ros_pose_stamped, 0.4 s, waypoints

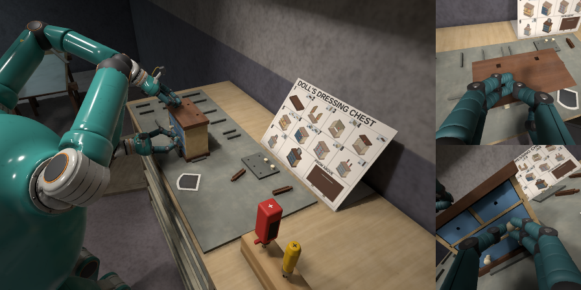R 501 -103 96, 84 -53 -4, -48 -72 -49, 3, tips 0 -10 145, 12 11 146, -12 8 146. L 577 -58 198, 52 -50 -69, -69 -72 0, 0, tips 0 3 143, 12 -1 145, -12 1 144. Base. Camera -87 -716 689, 66 46 -60, 57 -82 0
right_pose: {position: {x: 0.5015, y: -0.1027, z: 0.0960}, orientation: {x: 0.619, y: -0.371, z: 0.692, w: 0.017}}
right_gripper: {position: 0.0027}
right_thumb: {thumb_x: 0.0000, thumb_y: -0.0103, thumb_z: 0.1446}
right_index: {index_x: 0.0115, index_y: 0.0115, index_z: 0.1461}
right_middle: {middle_x: -0.0115, middle_y: 0.0075, middle_z: 0.1461}
left_pose: {position: {x: 0.5774, y: -0.0581, z: 0.1975}, orientation: {x: 0.854, y: -0.343, z: 0.363, w: 0.147}}
left_gripper: {position: 0.0000}
left_thumb: {thumb_x: 0.0000, thumb_y: 0.0034, thumb_z: 0.1433}
left_index: {index_x: 0.0115, index_y: -0.0008, index_z: 0.1452}
left_middle: {middle_x: -0.0115, middle_y: 0.0008, middle_z: 0.1443}
base: {forward: 0.0000, left: 0.0000, turn_left: 0.000}

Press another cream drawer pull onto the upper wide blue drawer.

right_pose: {position: {x: 0.5084, y: -0.1066, z: 0.0961}, orientation: {x: 0.619, y: -0.371, z: 0.692, w: 0.017}}
right_gripper: {position: 0.0000}
right_thumb: {thumb_x: 0.0000, thumb_y: -0.0032, thumb_z: 0.1416}
right_index: {index_x: 0.0115, index_y: 0.0029, index_z: 0.1424}
right_middle: {middle_x: -0.0115, middle_y: 0.0061, middle_z: 0.1457}
left_pose: {position: {x: 0.5775, y: -0.0581, z: 0.1965}, orientation: {x: 0.854, y: -0.343, z: 0.363, w: 0.146}}
left_gripper: {position: 0.0001}
left_thumb: {thumb_x: 0.0000, thumb_y: -0.0101, thumb_z: 0.1358}
left_index: {index_x: 0.0115, index_y: 0.0102, index_z: 0.1392}
left_middle: {middle_x: -0.0115, middle_y: 0.0107, middle_z: 0.1391}
base: {forward: -0.0002, left: 0.0001, turn_left: 0.000}
